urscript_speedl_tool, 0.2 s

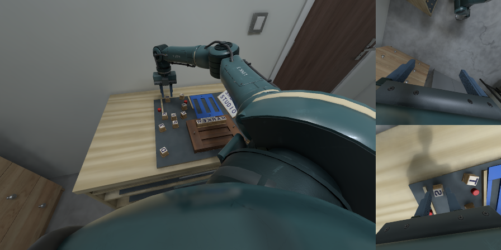R -115 381 608, -1 100 1, 99 1 16, 36. L -528 288 -170, -1 100 1, 48 1 -88, 110. Base. Head -46 46. Camera 435, 0 72 70, 100 0 0

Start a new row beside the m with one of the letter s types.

speedl(in_tool([-0.001, 0.000, 0.060, 0.00, 0.00, 0.00]), a=5) # right
rq_move(172) # right
speedl(in_tool([0.000, 0.000, 0.000, 0.00, 0.00, 0.00]), a=5) # left
rq_move(0) # left
set_base([0.000, 0.000, 0.00])
set_head([0.00, 0.00])
